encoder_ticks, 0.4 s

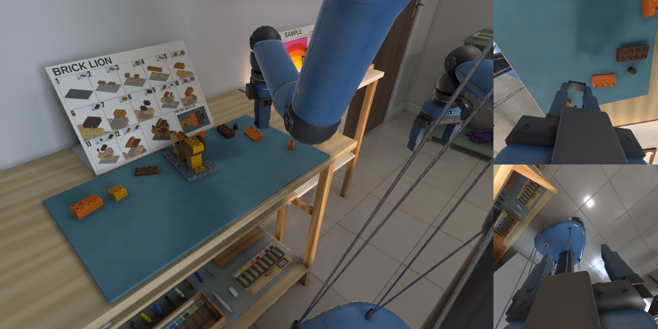R joints 12 -30 132 0 -102 0, 246 -252 92, 0 0 -100, -21 -98 0, 94. L joints -11 14 92 0 -106 94, 512 132 108, 0 -1 -100, 99 -13 0, 31. Torso joints 806. Camera -216 516 539, 74 -34 -58, -41 -91 2
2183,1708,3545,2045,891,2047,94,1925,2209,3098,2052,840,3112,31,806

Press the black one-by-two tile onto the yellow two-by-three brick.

2183,1708,3545,2045,891,2048,94,2000,2190,3181,2050,770,2838,0,806
